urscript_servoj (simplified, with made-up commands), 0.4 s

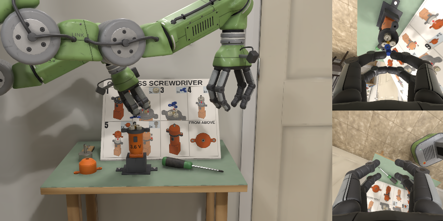R joints 30 19 55 41 117 152 -65, 531 -459 251, 0 0 -100, -88 48 0, 33, tips 18 -24 147, 18 24 147, -18 24 147, -18 -24 147. L joints -39 12 32 72 142 110 61, 536 -154 190, 36 -23 -90, 53 85 0, 6, tips 18 12 131, 18 -10 131, -18 -6 129, -18 6 130. Torso joints 756. Base. Camera -253 -808 418, 80 56 -21, 57 -82 -1
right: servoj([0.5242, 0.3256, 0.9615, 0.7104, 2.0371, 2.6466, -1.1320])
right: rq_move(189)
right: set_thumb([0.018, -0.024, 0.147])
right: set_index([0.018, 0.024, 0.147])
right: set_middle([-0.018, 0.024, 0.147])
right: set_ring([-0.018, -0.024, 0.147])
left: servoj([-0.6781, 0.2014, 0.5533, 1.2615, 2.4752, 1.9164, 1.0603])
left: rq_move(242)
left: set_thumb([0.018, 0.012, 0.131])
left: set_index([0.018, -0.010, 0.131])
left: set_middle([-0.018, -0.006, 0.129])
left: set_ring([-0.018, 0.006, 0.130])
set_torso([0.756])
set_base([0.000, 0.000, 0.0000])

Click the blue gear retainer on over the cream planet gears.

left: servoj([-0.6771, 0.1986, 0.5179, 1.2555, 2.5062, 1.8542, 1.0937])
left: rq_move(255)
left: set_thumb([0.018, 0.008, 0.128])
left: set_index([0.018, -0.003, 0.127])
left: set_middle([-0.018, -0.002, 0.127])
left: set_ring([-0.018, 0.002, 0.127])
set_base([0.000, 0.000, -0.0003])
